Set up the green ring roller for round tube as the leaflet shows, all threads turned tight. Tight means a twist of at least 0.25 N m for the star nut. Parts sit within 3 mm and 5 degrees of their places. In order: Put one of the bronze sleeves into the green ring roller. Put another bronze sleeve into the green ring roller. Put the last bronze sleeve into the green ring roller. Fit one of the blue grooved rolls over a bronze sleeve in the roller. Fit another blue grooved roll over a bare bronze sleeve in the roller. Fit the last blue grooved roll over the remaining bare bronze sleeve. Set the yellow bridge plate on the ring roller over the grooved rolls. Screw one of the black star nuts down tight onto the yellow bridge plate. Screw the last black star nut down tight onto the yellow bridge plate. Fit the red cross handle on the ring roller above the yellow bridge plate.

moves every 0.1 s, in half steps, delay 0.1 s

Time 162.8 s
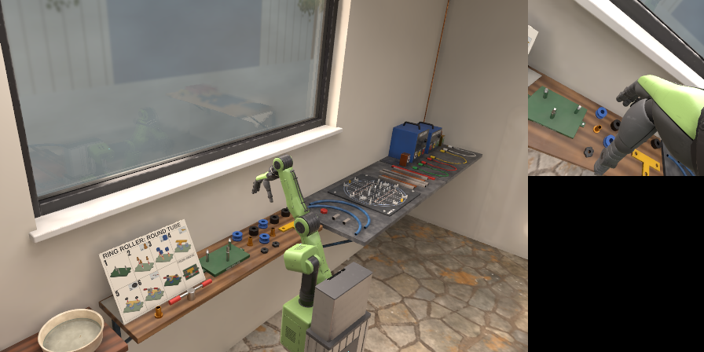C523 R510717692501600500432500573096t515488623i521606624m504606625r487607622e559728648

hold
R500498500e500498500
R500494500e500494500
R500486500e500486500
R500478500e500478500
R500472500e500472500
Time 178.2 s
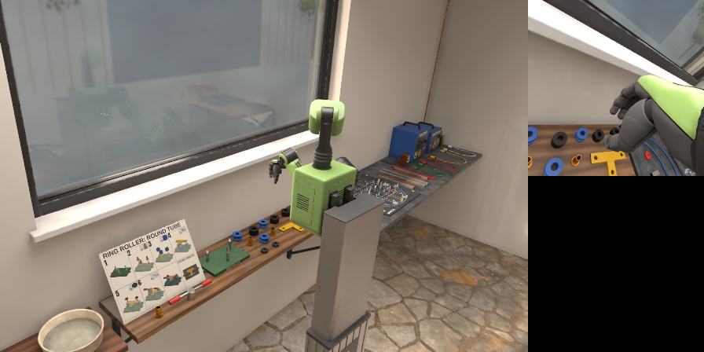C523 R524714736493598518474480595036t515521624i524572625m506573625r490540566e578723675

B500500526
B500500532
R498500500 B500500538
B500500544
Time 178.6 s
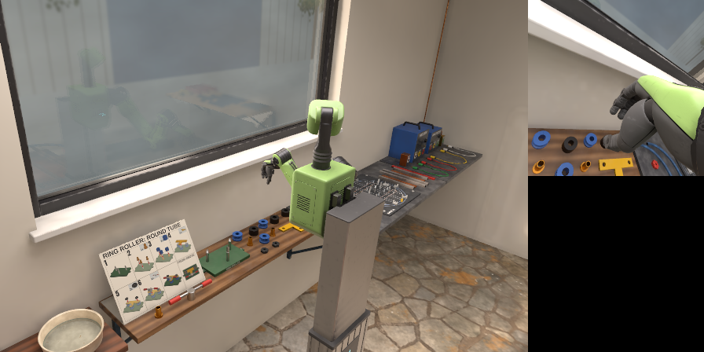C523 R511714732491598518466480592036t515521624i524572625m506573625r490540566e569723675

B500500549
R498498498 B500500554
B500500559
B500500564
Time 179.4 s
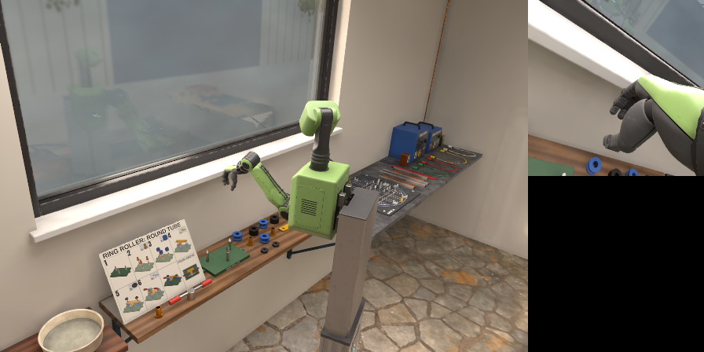C523 R467714707486598514439481577036t515521624i524572625m506573625r490540566e540723671

B500500582
B500500584
B500500587
B500500589
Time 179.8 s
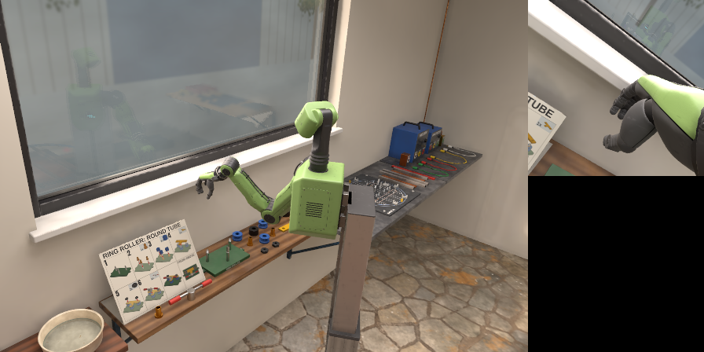C523 R441714680483598510423481561036t515521624i524572625m506573625r490540566e520723663

B500500590
B500500591
B500500592
B500500591
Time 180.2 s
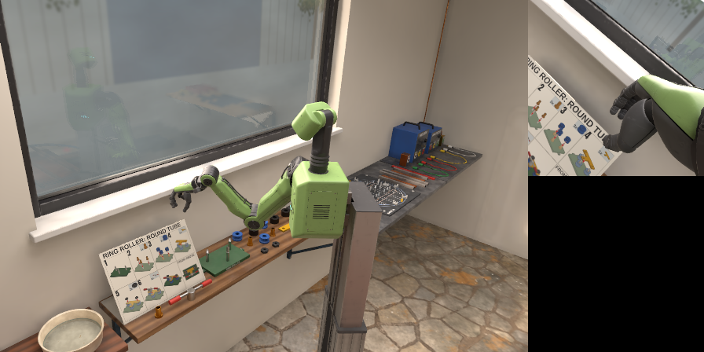C523 R419714645481598506410481539036t515521624i524572625m506573625r490540566e501723648

B500500590
B500500589
B500500588
B500500586
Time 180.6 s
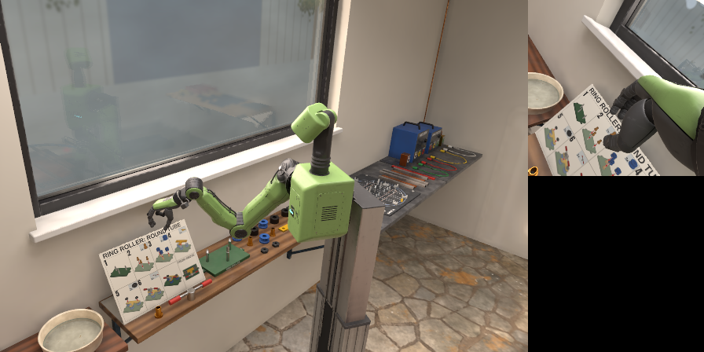C523 R408714605480598501403481515036t515521624i524572625m506573625r490540566e486723629

B500500584
B500500582
B500500579
B500500575
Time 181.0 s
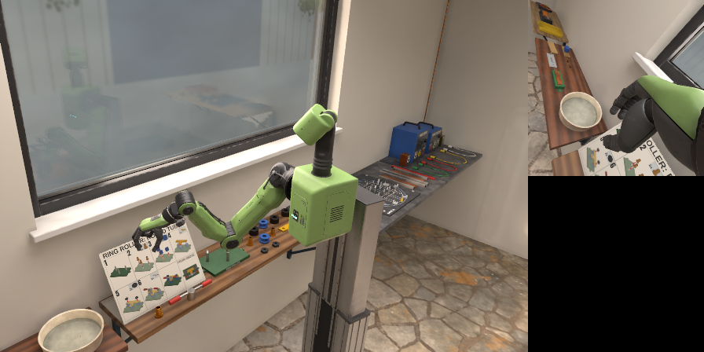C523 R408714561481598495403481488036t515521624i524572625m506573625r490540566e475723603

B500500571
B500500566
B500500562
B500500557
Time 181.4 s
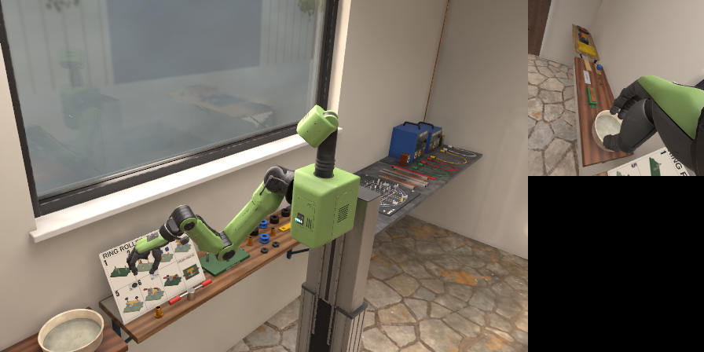C523 R415714530482598492407481469036t515521624i524572625m506573625r490540566e473723584

R500500500 B500500552
B500500547
B500500542
B500500536
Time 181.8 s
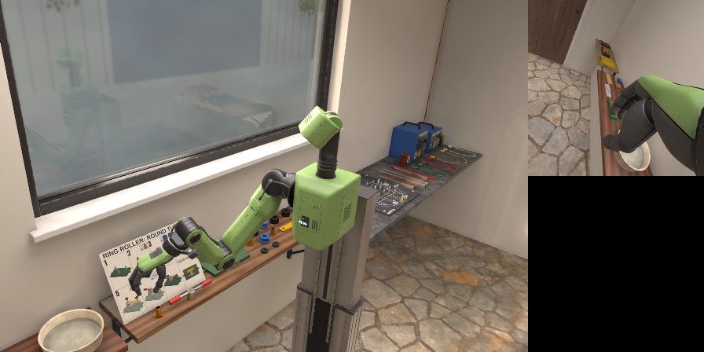C523 R424714508484598489412481456036t515521624i524572625m506573625r490540566e473723571

R500500502 B500500529
B500500523
B500500517
R500500502 B500500511
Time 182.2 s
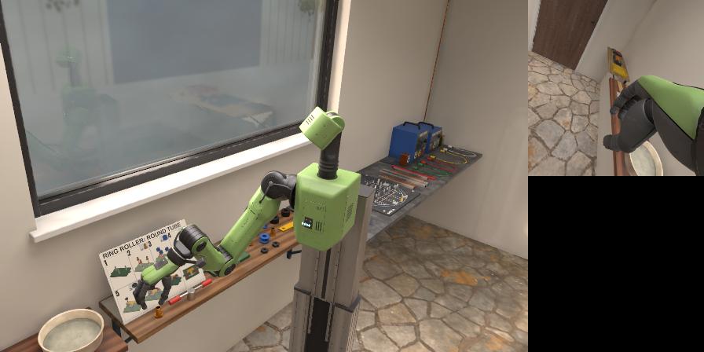C523 R429714498484598488416480450036t515521624i524572625m506573625r490540566e474723566

B499500505
B493500499
B481500493
B465500486
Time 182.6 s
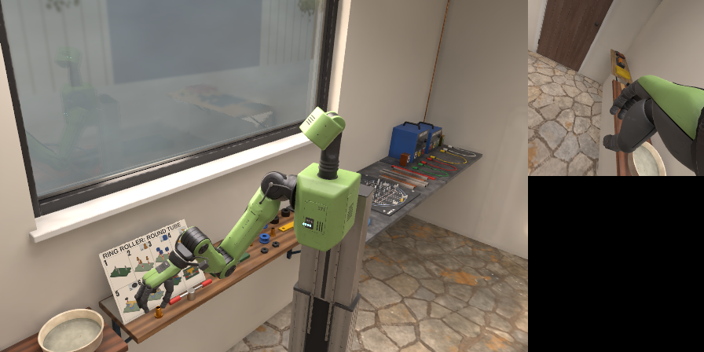C523 R431714495484598488417481448036t515521624i524572625m506573625r490540566e475723565

B452501481
B443501478
B438501477
B438501478
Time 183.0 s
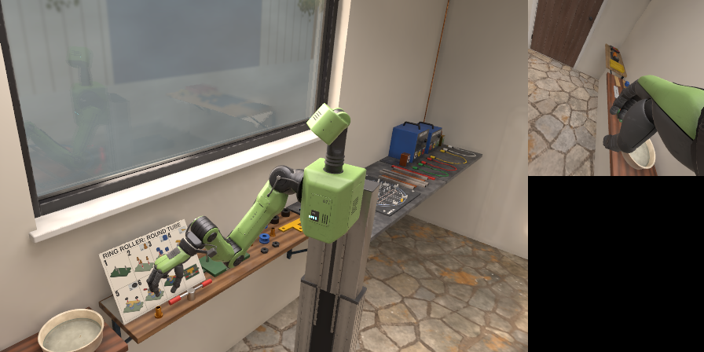C523 R438714522484598489414480453036t515521624i524572625m506573625r490540566e486723592

B444501479
R498500496500500500500 B454501483
B467501488
R496502494 B482500494
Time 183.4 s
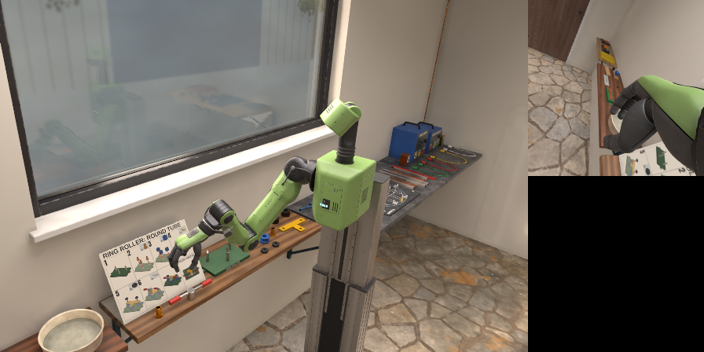C523 R446714546483598489412480457036t515521624i524572625m506573625r490540566e495723609

hold
hold
hold
hold
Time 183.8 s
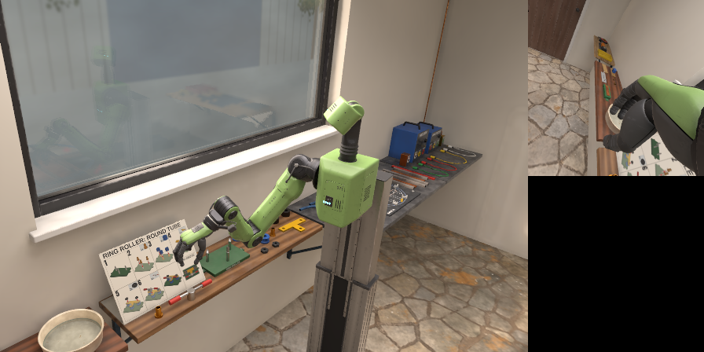C523 R447714550483598490411480458036t515521624i524572625m506573625r490540566e498723614

hold
hold
hold
hold
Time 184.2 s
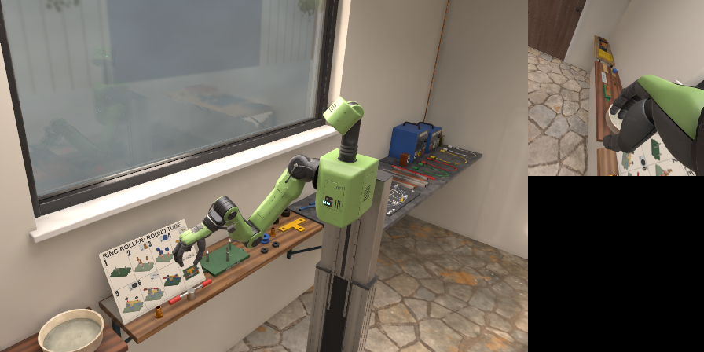C523 R447714551483598489411480458036t515521624i524572625m506573625r490540566e498723614

R494510502502502498500
R488522512504506496500
R475544523506510494500
R463562533510514494500
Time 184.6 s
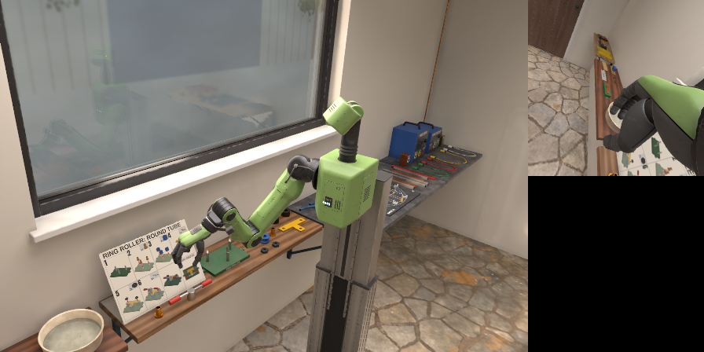C523 R445717552485598492410483460036t515521624i524572625m506573625r490540566e498723616

R453576541512516492500
R448584546512520490500
R446588548510520490500
R448588550510520492500
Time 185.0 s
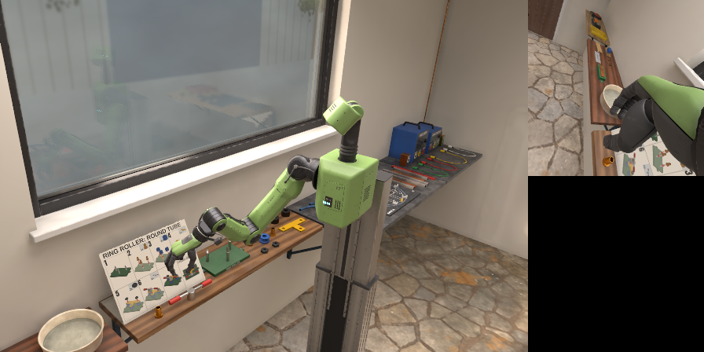C523 R437731559489599500405490469036t515521624i524572625m506573625r490540566e497723622

R448586552508520494500
R448586550506518494500
R446586550504518494500
R446586550504518494500
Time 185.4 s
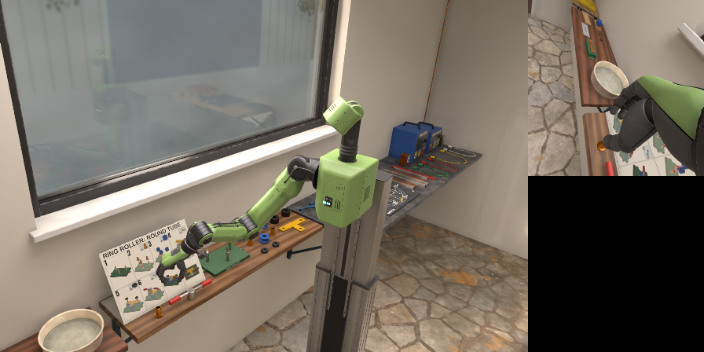C523 R425751571496600508401498483036t515521624i524572625m506573625r490540566e495723629

R448586552500518496500
R448586552498518498500
R448586554496518500500
R450584552494516500500
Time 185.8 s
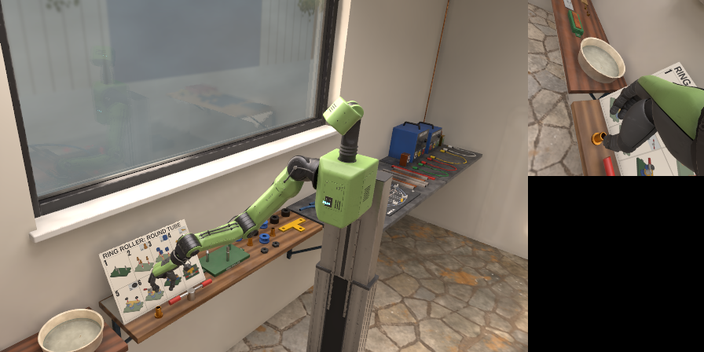C523 R416767580500600509400501495036t515521624i524572625m506573625r490540566e494722630

R456580549492516502500
R467574543490514502500
R481556529492510502500
R492536514494504502500
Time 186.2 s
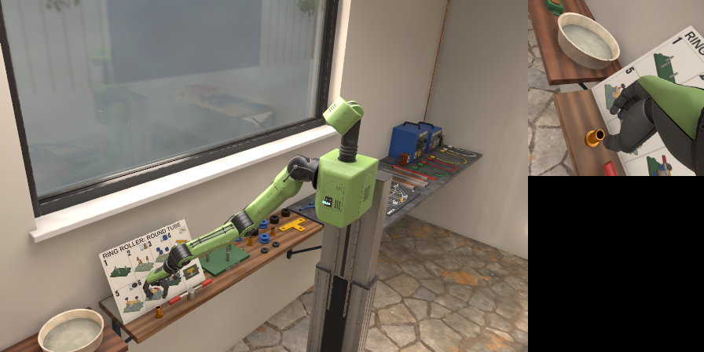C523 R407784590501600504400501507036t515521624i524572625m506573625r490540566e491720628

R498516504
hold
hold
hold
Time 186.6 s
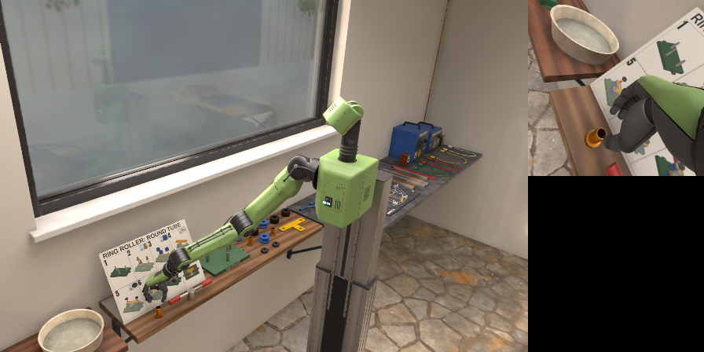C523 R406789591501600501400501508036t515521624i524572625m506573625r490540566e491719627

hold
R504508500
R506516500500496500500
R508530498498492500500
R508538496498490502500
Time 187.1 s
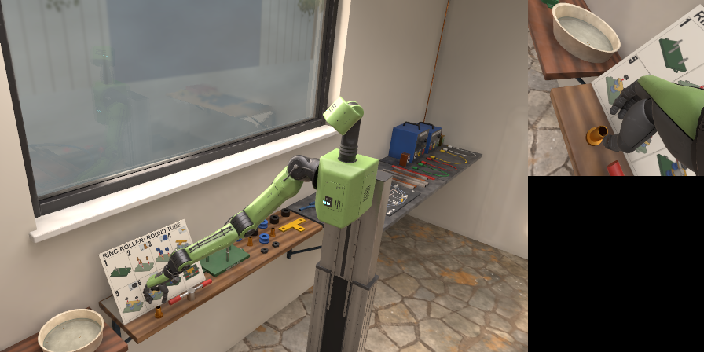C523 R407791592501600501400500506036t515521624i524572625m506573625r490540566e491719627

R508542496498490500500
R504538498500490500500
R500530500500492500500
R500520500
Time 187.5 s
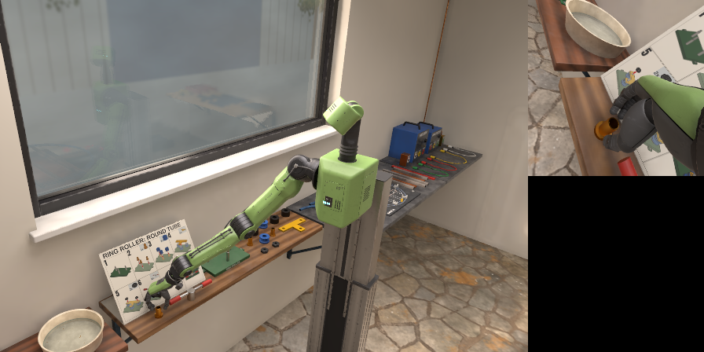C523 R408800591500600500400500499036t515521624i524572625m506573625r490540566e491719623

R500510500498498502500
hold
hold
Rt500505500i500496500m500496500
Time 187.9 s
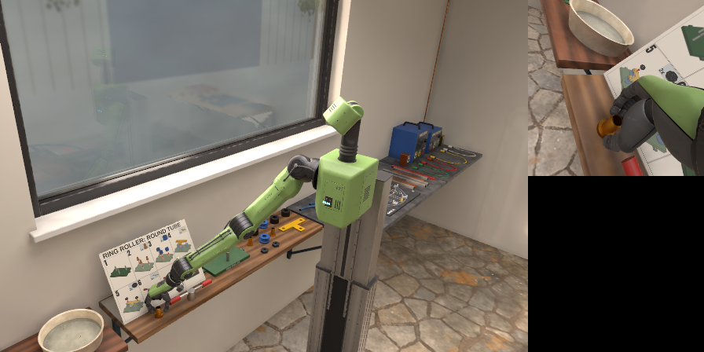C523 R408802591500600499400500498036t515521624i524572625m506573625r490540566e491719621

Rt500512500i500488500m500488500
hold
Rt500508498i500497499m500497499r500500499
Rt502517494i499493497m500494497r500500497
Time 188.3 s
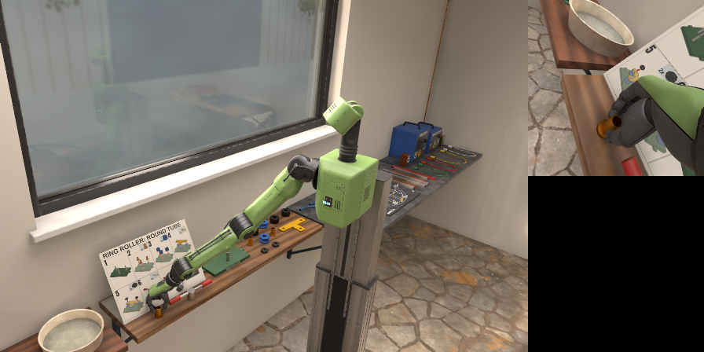C523 R408802591500600499400500498018t515530625i524564626m506563625r490540566e491719621

Rt503527489i498488495m500490495
Rt503527489i497484495m500487494r500500497
Rt502523491i497485495m499489495r500500497
Rt502517494i498488496m499491496
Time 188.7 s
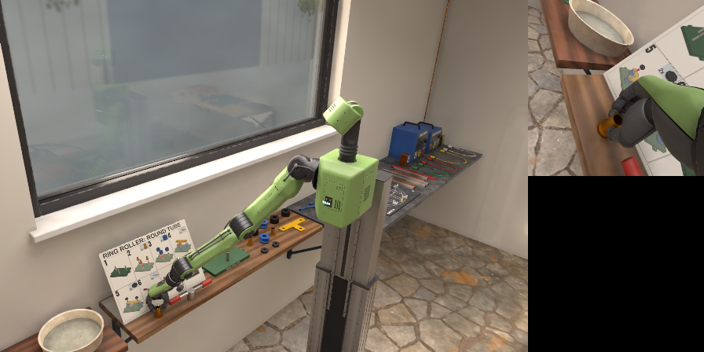C523 R408802591500600499400500498014t515534623i524564625m506563624r490540563e491719622

Rr500500497
Rm500492497r500500497
R500496500502500500500i498489497
R500488498504498498500r500501497
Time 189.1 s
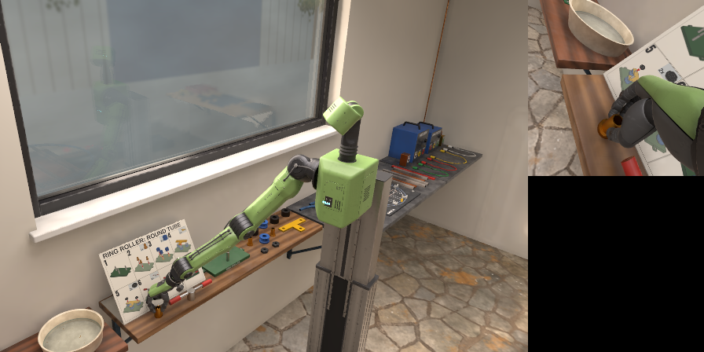C523 R408802591500600499400500498014t515534623i524563625m505562624r490540559e491719622

R500476496506498498500
R511462484508496498500
R523452471510492498500r500501499
R544448449508486496500
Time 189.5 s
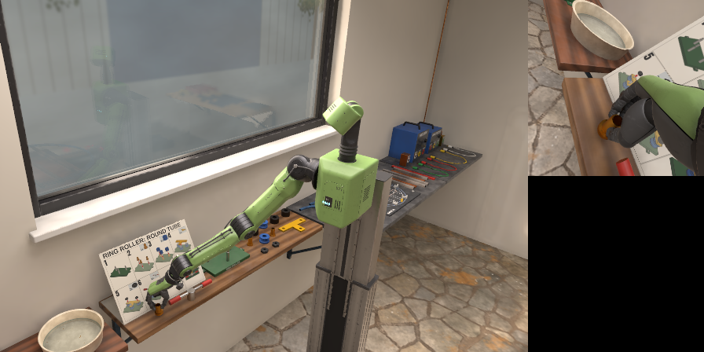C523 R410795588501600505400501495014t516534623i523563625m505562624r490542557e493721625

R562452434506480496500t501521492i498487496m500491496r500502499
R574458424502478498500t502523490i498486495m500489495
R576460424500476498500t502526489i498485494m500488494
R576462424498474498500
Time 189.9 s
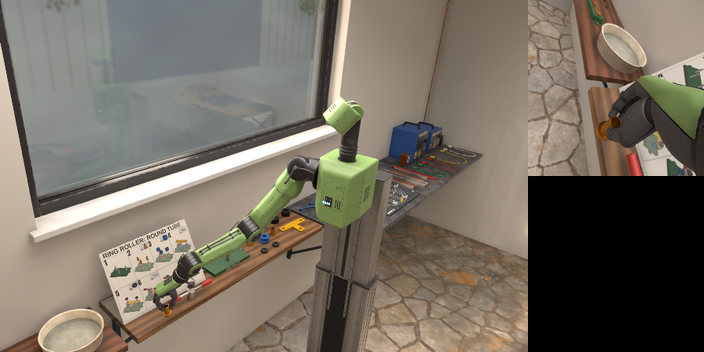C523 R421787577502600508402503482014t516534623i523563625m505562624r490543556e498725627

R576462424496472500500
R576462424494472500500i498486495
R579462422494472500500
R579462422496472498500
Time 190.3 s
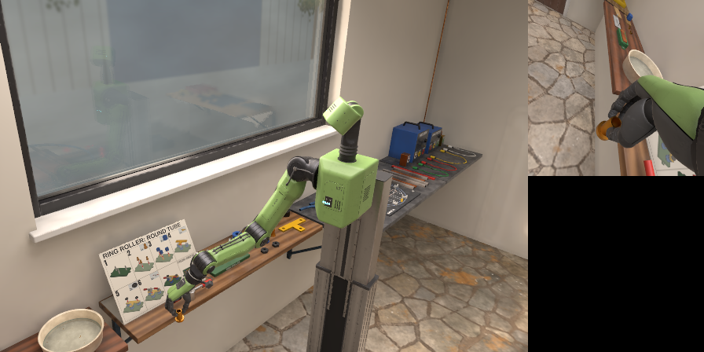C523 R437779562501600505407502463013t515534623i524562625m505562624r490543556e506730626

R577462422496470498500
R576460424496470500500t502525490i497487495m500489495
R576462426494470500500
R572464432494472500500
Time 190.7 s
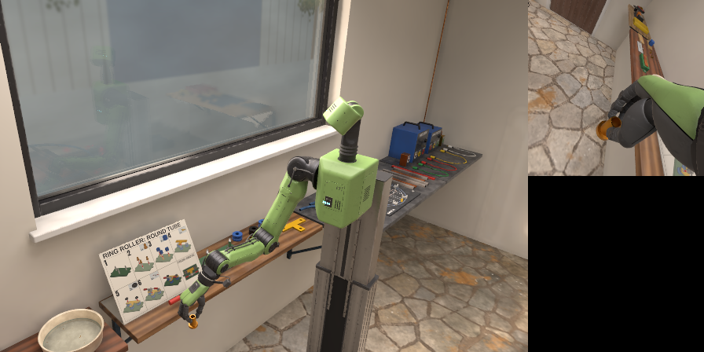C523 R452771546500600503417501444013t515534623i524562625m505562624r490543556e514733619

R564468438494476500500t502524490
R547476455496482498500
R529486471498490498500
R514492486
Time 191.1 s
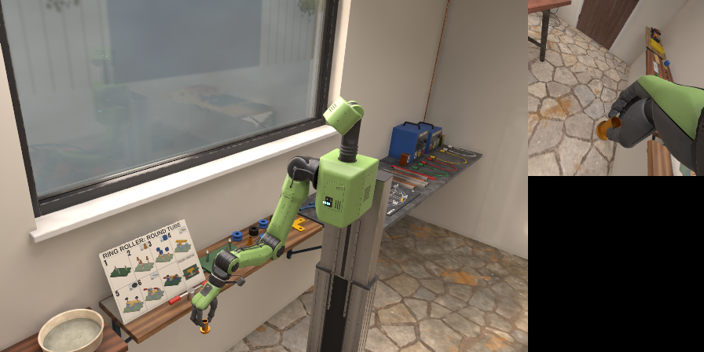C523 R464765536500600500426500432013t515534623i524562625m505562624r490543556e521735612

R506496496500498500500
R502500500
R500500500500500500500
hold
